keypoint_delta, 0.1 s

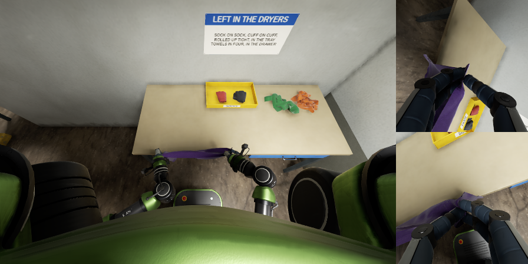R 172 713 243, -3 80 60, 95 20 -22, 0, tips 0 -5 146, 12 5 147, -12 5 147. L -195 726 235, -22 76 61, -27 -65 71, 0, tips 0 10 147, 12 -4 147, -12 -7 148. Base. Head 0 63. Camera 1814, 0 89 46, 100 0 0

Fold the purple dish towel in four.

R500501503501500500501500500t500525486i500480490m500480489 L500501503501500500501500500t500472484i500520489m500523488 B500500500 E500500
